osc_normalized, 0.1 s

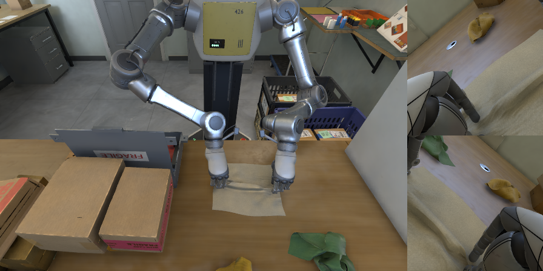R 656 -29 16, 0 0 -100, 99 14 1, 0, tips 17 39 133, 17 62 135, 7 47 78, -11 43 69. L 665 168 15, 1 0 -100, -99 12 -1, 9, tips 16 -32 133, 18 -69 134, 7 -47 75, -11 -44 67. Base. Camera 1099 -71 682, -72 -3 -69, -3 100 -1

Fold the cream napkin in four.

[0.000, 0.000, 0.000, 0.000, 0.000, 0.000, 0.96, 0.000, 0.000, 0.000, 0.000, 0.000, 0.000, 0.000, 0.000, 0.000, 0.000, 0.000, 0.000, 0.000, 0.000, 0.000, 0.000, 0.000, 0.000, 0.98, 0.000, 0.000, 0.000, 0.001, 0.007, -0.001, 0.000, 0.000, -0.006, 0.000, 0.000, -0.006, 0.000, 0.000, 0.000]
